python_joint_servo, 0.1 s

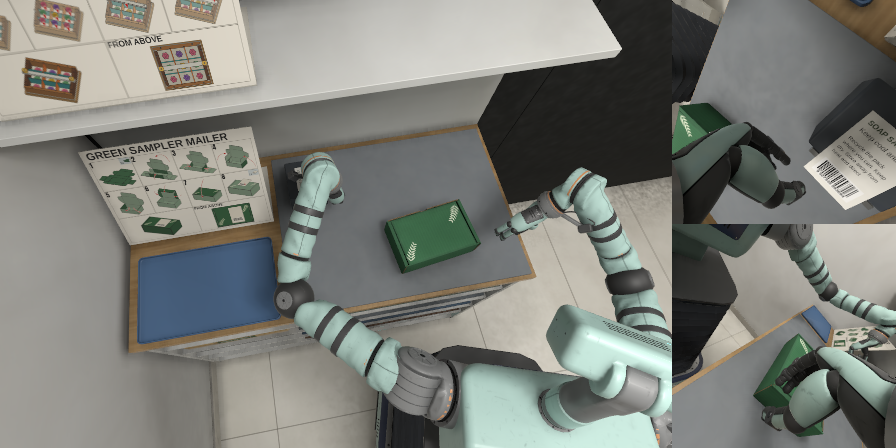R joints 76 26 -26 91 136 -128 4, 479 -7 140, 0 0 -100, -39 92 0, 28, tips 13 19 104, 17 60 106, 3 60 105. L joints 47 73 -5 86 124 -118 -106, 573 457 123, 76 4 -64, 57 44 70, 14, tips 13 -21 104, 13 -58 105, 5 -36 63. Torso joints 164. Base. Camera 74 389 1060, 38 5 -93, 13 -99 0
right.servo_j([1.325, 0.449, -0.460, 1.593, 2.381, -2.231, 0.076])
right.gripper.move(0.028)
right.move_thumb(0.013, 0.019, 0.104)
right.move_index(0.017, 0.060, 0.106)
right.move_middle(0.003, 0.060, 0.105)
left.servo_j([0.812, 1.273, -0.096, 1.493, 2.167, -2.064, -1.842])
left.gripper.move(0.014)
left.move_thumb(0.013, -0.021, 0.104)
left.move_index(0.013, -0.058, 0.105)
left.move_middle(0.005, -0.036, 0.063)
torso.move(0.164)
base.move(0.000, 0.000, 0.000)

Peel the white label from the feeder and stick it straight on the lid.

right.servo_j([1.324, 0.450, -0.460, 1.594, 2.382, -2.231, 0.076])
right.move_thumb(0.013, 0.019, 0.105)
left.servo_j([0.807, 1.271, -0.089, 1.495, 2.160, -2.064, -1.865])
left.move_thumb(0.013, -0.020, 0.104)
left.move_index(0.013, -0.059, 0.105)
left.move_middle(0.005, -0.037, 0.063)
